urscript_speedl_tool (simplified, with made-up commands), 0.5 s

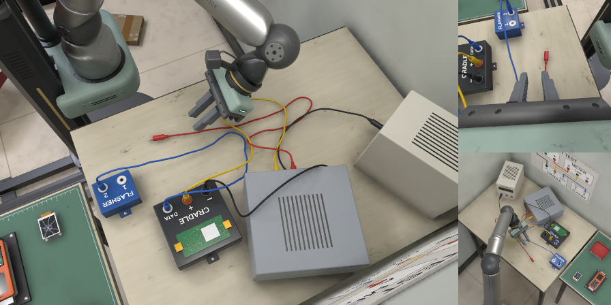R -57 665 391, -66 71 -24, -33 1 94, 23. Base. Camera 757, 1 90 43, 100 -1 0

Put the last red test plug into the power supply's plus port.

speedl(in_tool([0.022, 0.042, 0.083, -0.18, -0.01, 0.17]), a=5)
rq_move(202)
set_base([0.000, 0.000, 0.000])
